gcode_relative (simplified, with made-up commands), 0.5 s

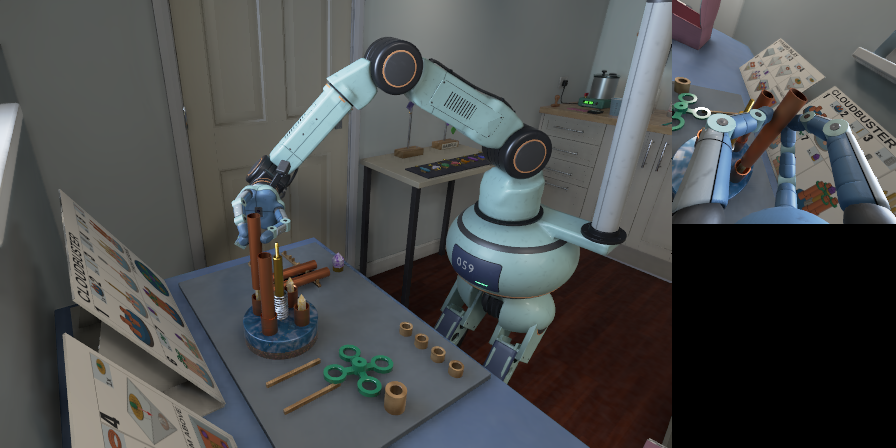R 645 -50 200, 57 82 -6, 82 -57 5, 12, tips 0 -22 146, 7 9 142, -4 8 140. Base. Camera 896 515 509, -54 -72 -43, -80 60 1

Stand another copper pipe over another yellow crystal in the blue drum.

G91 G1 X0.0 Y-0.1 Z-11.8 A0.0 B0.0 C0.0 S0.5
